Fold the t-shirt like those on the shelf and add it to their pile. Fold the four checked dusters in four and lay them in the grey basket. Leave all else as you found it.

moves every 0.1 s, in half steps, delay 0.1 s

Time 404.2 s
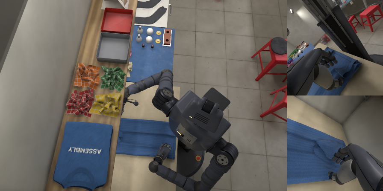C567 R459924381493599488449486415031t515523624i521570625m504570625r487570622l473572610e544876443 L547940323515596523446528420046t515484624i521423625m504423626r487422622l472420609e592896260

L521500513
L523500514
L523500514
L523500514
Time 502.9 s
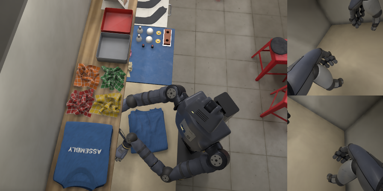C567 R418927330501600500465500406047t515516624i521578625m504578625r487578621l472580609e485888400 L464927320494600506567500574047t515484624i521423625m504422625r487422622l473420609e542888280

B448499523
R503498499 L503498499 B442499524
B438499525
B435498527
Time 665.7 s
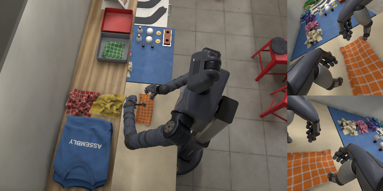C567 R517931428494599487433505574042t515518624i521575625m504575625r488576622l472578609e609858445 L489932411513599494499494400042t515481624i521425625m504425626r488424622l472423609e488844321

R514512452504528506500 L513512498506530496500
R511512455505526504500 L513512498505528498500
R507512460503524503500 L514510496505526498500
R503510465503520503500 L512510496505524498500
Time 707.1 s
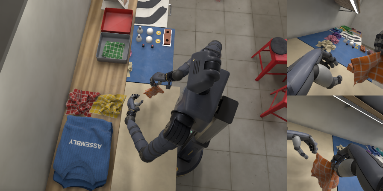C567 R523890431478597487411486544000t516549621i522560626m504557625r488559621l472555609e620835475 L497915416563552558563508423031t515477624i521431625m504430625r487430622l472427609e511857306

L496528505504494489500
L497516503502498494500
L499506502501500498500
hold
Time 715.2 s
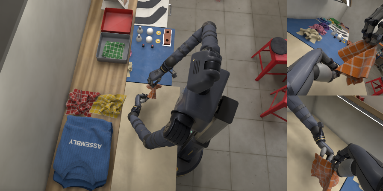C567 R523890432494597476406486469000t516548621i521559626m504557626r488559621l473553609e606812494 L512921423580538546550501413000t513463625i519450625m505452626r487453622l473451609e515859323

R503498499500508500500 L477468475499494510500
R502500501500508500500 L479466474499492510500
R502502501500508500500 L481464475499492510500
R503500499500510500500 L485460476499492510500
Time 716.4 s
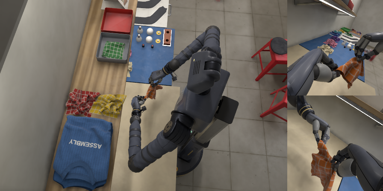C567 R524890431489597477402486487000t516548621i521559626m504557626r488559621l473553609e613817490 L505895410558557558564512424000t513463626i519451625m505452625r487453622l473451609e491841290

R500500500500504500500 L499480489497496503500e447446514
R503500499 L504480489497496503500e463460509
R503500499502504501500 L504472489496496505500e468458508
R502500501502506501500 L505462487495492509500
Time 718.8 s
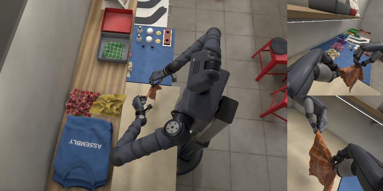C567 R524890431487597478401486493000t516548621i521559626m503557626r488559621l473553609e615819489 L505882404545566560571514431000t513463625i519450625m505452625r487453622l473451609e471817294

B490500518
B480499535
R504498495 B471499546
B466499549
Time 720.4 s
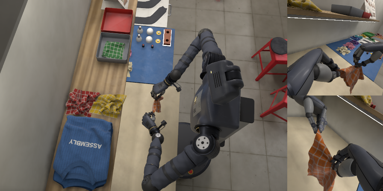C567 R529890407493597476406486468000t516549621i522560626m504557625r488559621l473553609e601819486 L518881375528566569586514452000t513463626i519450625m505452625r487453622l473451609e513817261

hold
B500500500
hold
hold
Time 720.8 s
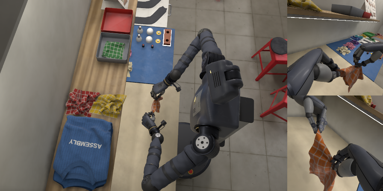C567 R528890407494597476406486468000t516549621i522560626m504557625r488559621l473553609e601819486 L518882376528566569586514452000t513463626i519450625m505452625r487453622l473451609e513817261

hold
hold
hold
R499498502t501503499i499491497m500497499r500501500l499502500
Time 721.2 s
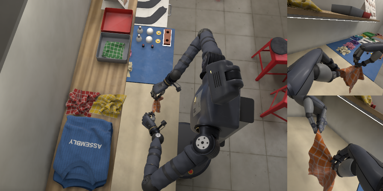C567 R528890407494597476406486468000t516549621i522560626m504557625r488559621l473553609e601819486 L518882375528566569586514452000t513463626i519450625m505452625r487453622l473451609e513817261

R501496503t500493501i499497498m500502499r500503501l499508500
R501496503t499483503i499503499m500507500r500506501l500512500
R501496503t499481503i500505500m500508500l500509500
R501496504t500488502i500504500m500503500r500501500 L500500500
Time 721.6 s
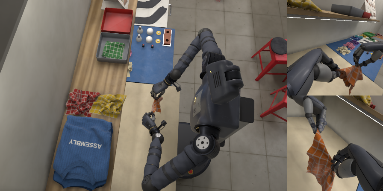C567 R529890407494597476406486468002t515542623i521559625m504559625r488562622l472560609e601819487 L518882375528566569586514452000t513463626i519450625m505452625r487453622l473451609e513817261

R500496513496500499500t500490500i500507500m500506500r500505500l500507500
R501494522492500497500i500505500m500504500
R502494532489498496500t500496500i500504500
R499494540485498495500
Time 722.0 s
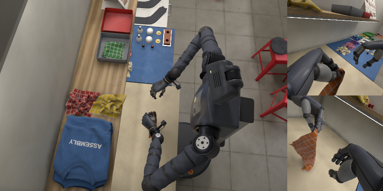C567 R529889410494596473406486468024t515527624i521567625m504567625r488567622l472568610e601815488 L518882375528566569586514452000t513463626i519450625m505452625r487453622l473451609e513817261

R498494544483498494500
R498496542484498492500
R496500530486498493500
R493504521491498497500
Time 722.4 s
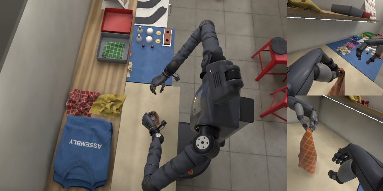C567 R529888419499592462406486468027t515526624i521568625m504568625r488569622l472570609e600804492 L518882376528566569586514452000t513463626i519450625m505452625r487453622l473451609e513817261

R493504514492498497500
R495504513492500497500
R494508519491500497500
R490514522489500496500
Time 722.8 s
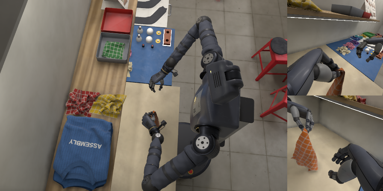C567 R527888423502590455406486468027t515526624i521568625m504568625r488569622l472570609e594799494 L518882375528566569586514452000t513463626i519450625m505452625r487453622l473451609e513817261

R484516528489498496500
R483522530487496495500
R478528535484498492500e446502490
R475532536482498492500e449514487
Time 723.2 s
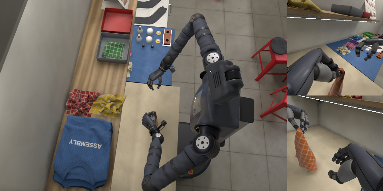C567 R524891428504585447406485469027t515526624i521568625m504568625r488569622l472570609e582794494 L518882375528566569586514452000t513463626i519450625m505452625r487453622l473451609e513817261

R474532533483496494500e455524484
R477530530485496495500e465530484
R481524525487498495500e475530485
R486516516491500497500e487524489
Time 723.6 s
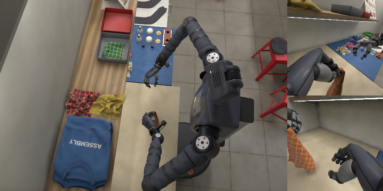C567 R519898435510577436406486468027t515526624i521568625m504568625r488569622l472570609e572799490 L518882376528566569586514452000t513463626i519450625m505452625r487453622l473451609e513817261

R493508508e491510495
R499502502e496502499
R500498500500500500500e502500501
hold
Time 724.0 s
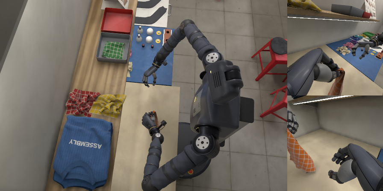C567 R517900437511574433406486469027t515526624i521568625m504568625r488569622l472570609e570802489 L518882376528566569586514452000t513463626i519450625m505452625r487453622l473451609e513817261

hold
hold
hold
hold
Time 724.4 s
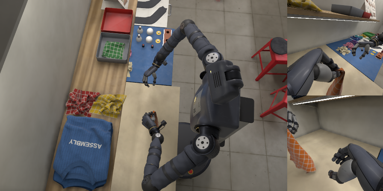C567 R517900437511573433406486469027t515526624i521568625m504568625r488569622l472570609e570802489 L518882376528566569586514452000t513463626i519450625m505452625r487453622l473451609e513817261

hold
hold
hold
hold
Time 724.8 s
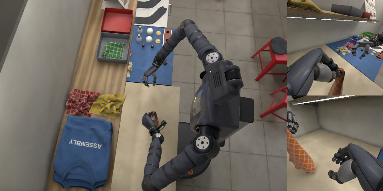C567 R517900437511573433406486469027t515526624i521568625m504568625r488569622l472570609e570802489 L518882375528566569586514452000t513463626i519450625m505452625r487453622l473451609e513817261

hold
hold
hold
hold
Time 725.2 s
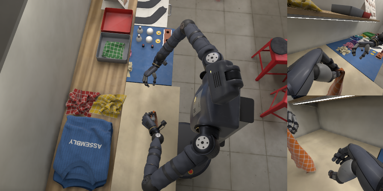C567 R517900437511573433406486469027t515526624i521568625m504568625r488569622l472570609e570802489 L518882375528566569586514452000t513463626i519450625m505452625r487453622l473451609e513817261

hold
hold
hold
hold
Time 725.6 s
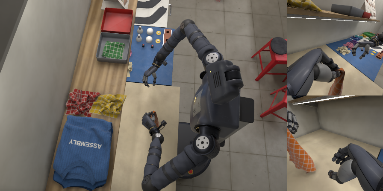C567 R517900437511573433406486469027t515526624i521568625m504568625r488569622l472570609e570802489 L518882375528566569586514452000t513463626i519450625m505452625r487453622l473451609e513817261

hold
hold
hold
hold
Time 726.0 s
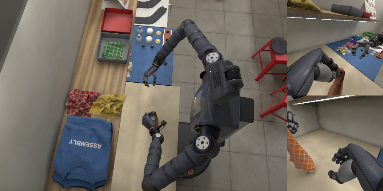C567 R517900437511573433406486469027t515526624i521568625m504568625r488569622l472570609e570802489 L518882375528566569586514452000t513463626i519450625m505452625r487453622l473451609e513817261

hold
hold
hold
hold
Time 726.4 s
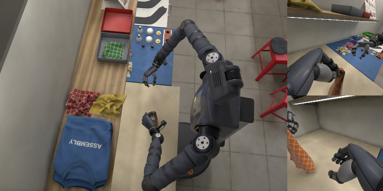C567 R517900437511573433406486469027t515526624i521568625m504568625r488569622l472570609e570802489 L518882375528566569586514452000t513463626i519450625m505452625r487453622l473451609e513817261

hold
hold
hold
hold
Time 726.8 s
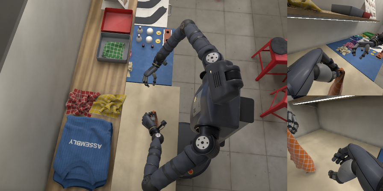C567 R517900437511573433406486469027t515526624i521568625m504568625r488569622l472570609e570802489 L518882375528566569586514452000t513463626i519450625m505452625r487453622l473451609e513817261

hold
hold
hold
hold
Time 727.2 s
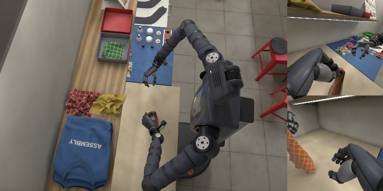C567 R517900437511573433406486469027t515526624i521568625m504568625r488569622l472570609e570802489 L518882375528566569586514452000t513463626i519450625m505452625r487453622l473451609e513817261

L494486504
L489470509503502499500
L483458513
L482450515503502499500
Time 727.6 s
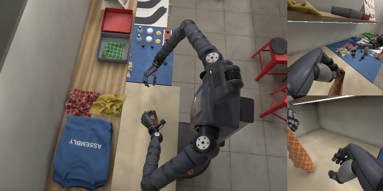C567 R517900437511573433406486469027t515526624i521568625m504568625r488569622l472570609e570802489 L516877377529565570586514451000t513463626i519450625m505452625r487453622l473451609e512815261

L482446517503502499500
L479444518503504497500
L477442518503504497500
L477444518504502499500
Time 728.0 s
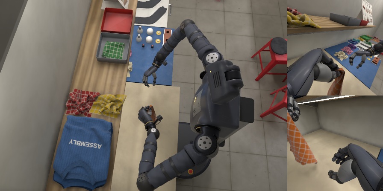C567 R517900437511573433406486469027t515526624i521568625m504568625r488569622l472570609e570802489 L511865381532563570585513450000t513463626i519450625m505452625r487453622l473451609e507806263

L480448516504502499500
L483452513503502499500
L486462510503502499500e483454513
L489472509e487466513
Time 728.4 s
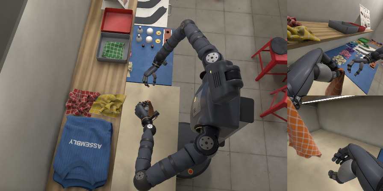C567 R517900437511573433406486469027t515526624i521568625m504568625r488569622l472570609e570802489 L507854384533561572585514449000t513463626i519450625m505452625r487453622l473451609e504797265

L494484506
hold
hold
hold
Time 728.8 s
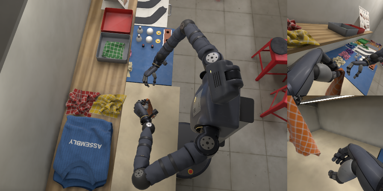C567 R517900437511573433406486469027t515526624i521568625m504568625r488569622l472570609e570802489 L506851385534561572584514448000t513463626i519450625m505452625r487453622l473451609e502793266

hold
hold
hold
hold
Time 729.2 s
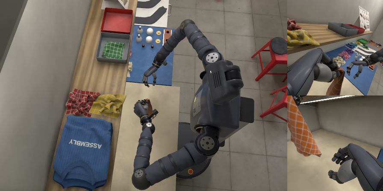C567 R517900437511573433406486469027t515526624i521568625m504568625r488569622l472570609e570802489 L506851385534561572584514448000t513463626i519450625m505452625r487453622l473451609e502793266

hold
hold
hold
hold
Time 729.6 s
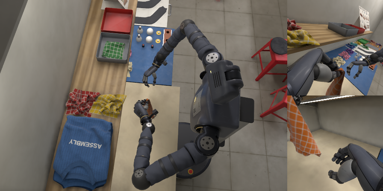C567 R517900437511573433406486469027t515526624i521568625m504568625r488569622l472570609e570802489 L506851385534561572584514448000t513463626i519450625m505452625r487453622l473451609e502793266

hold
hold
hold
hold
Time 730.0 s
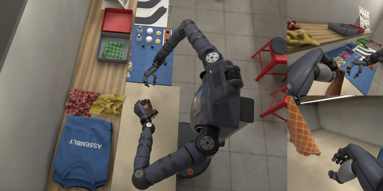C567 R517900437511573433406486469027t515526624i521568625m504568625r488569622l472570609e570802489 L506851385534561572584514448000t513463626i519450625m505452625r487453622l473451609e502793266

hold
hold
hold
hold
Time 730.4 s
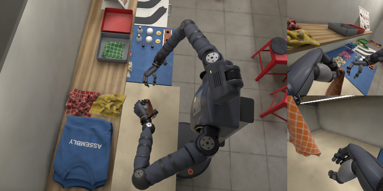C567 R517900437511573433406486469027t515526624i521568625m504568625r488569622l472570609e570802489 L506851385534561572584514448000t513463626i519450625m505452625r487453622l473451609e502793266

hold
hold
hold
hold
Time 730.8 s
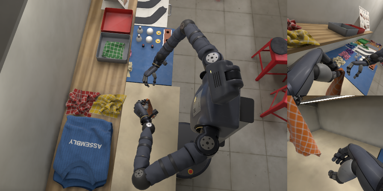C567 R517900437511573433406486469027t515526624i521568625m504568625r488569622l472570609e570802489 L506851385534561572584514448000t513463626i519450625m505452625r487453622l473451609e502793266

hold
hold
hold
hold
L499500502505500504500
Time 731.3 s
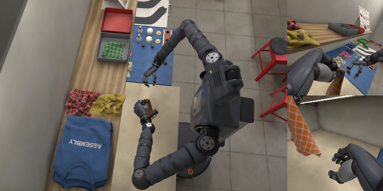C567 R517900437511573433406486469027t515526624i521568625m504568625r488569622l472570609e570802489 L506851385534561572584514448000t513463626i519450625m505452625r487453622l473451609e502793266

L498500506512498508500
L497502508517498512500
L497502509520498515500
L497502509522498516500
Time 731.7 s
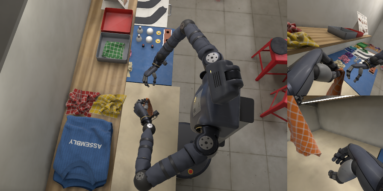C567 R517900437511573433406486469027t515526624i521568625m504568625r488569622l472570609e570802489 L506851386530557576584523450000t513463626i519450625m505452625r487453622l473451609e505801264

L496502511521500513500
L498500512518502508500
L498500512518502504500
L495502513518504498500
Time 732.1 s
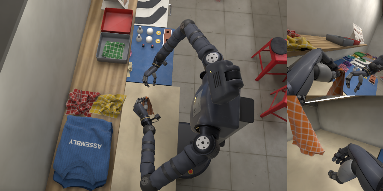C567 R517900437511574433406486469027t515526624i521568625m504568625r488569622l472570609e570802489 L505851389525548584581538455000t513463626i519451625m505452625r487453622l473451609e512816262

L494504511517508489500e532552507
L495504509516510484500e511524512
L494504511516510484500e485498520
L498504512518512483500e468480527
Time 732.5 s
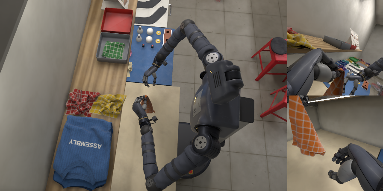C567 R517900437511574433406486469027t515526624i521568625m504568625r488569622l472570609e570802489 L504852392532535588581538456000t513463626i519451625m505452625r487453622l473451609e518826263

L498504512520514479500
L498502512520514479500
L499502510517510482500
L500502506511508487500
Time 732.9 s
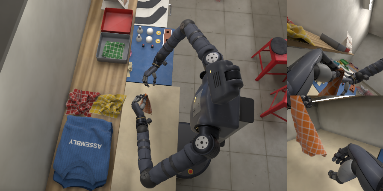C567 R517900437511573433406486469027t515526624i521568625m504568625r488569622l472570609e570802489 L504852394544517588582533453000t513463626i519450625m505452625r487453622l473451609e511821270

hold
hold
hold
hold
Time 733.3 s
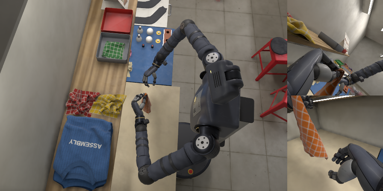C567 R517900437511573433406486469027t515526624i521568625m504568625r488569622l472570609e570802489 L504852395548510587582531451000t513463626i519450625m505452625r487453622l473451609e509821273

hold
hold
hold
hold
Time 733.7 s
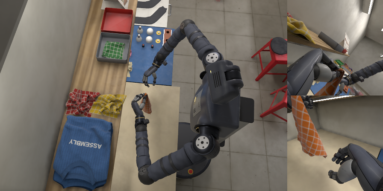C567 R517900437511573433406486469027t515526624i521568625m504568625r488569622l472570609e570802489 L504852395548510587582531451000t513463626i519450625m505452625r487453622l473451609e509821273

hold
hold
L500500500493498496500
L500498500484496490500
